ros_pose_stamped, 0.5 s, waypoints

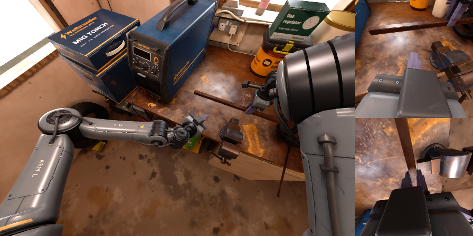R 544 -355 162, 0 0 -100, -92 39 0, 18. L 501 -127 154, 66 -62 -42, -71 -70 -8, 0. Base. Camera 223 2 681, 46 1 -89, 3 -100 0
right_pose: {position: {x: 0.5436, y: -0.3550, z: 0.1625}, orientation: {x: 0.552, y: -0.834, z: -0.001, w: 0.001}}
right_gripper: {position: 0.0176}
left_pose: {position: {x: 0.5005, y: -0.1271, z: 0.1541}, orientation: {x: 0.770, y: -0.345, z: 0.508, w: 0.175}}
left_gripper: {position: 0.0000}
base: {forward: 0.0000, left: 0.0000, turn_left: 0.000}

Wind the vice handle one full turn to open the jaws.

right_pose: {position: {x: 0.5438, y: -0.3544, z: 0.1639}, orientation: {x: 0.552, y: -0.834, z: -0.002, w: -0.004}}
right_gripper: {position: 0.0001}
left_pose: {position: {x: 0.5005, y: -0.1274, z: 0.1542}, orientation: {x: 0.770, y: -0.345, z: 0.508, w: 0.175}}
base: {forward: 0.0934, left: -0.0161, turn_left: 0.001}
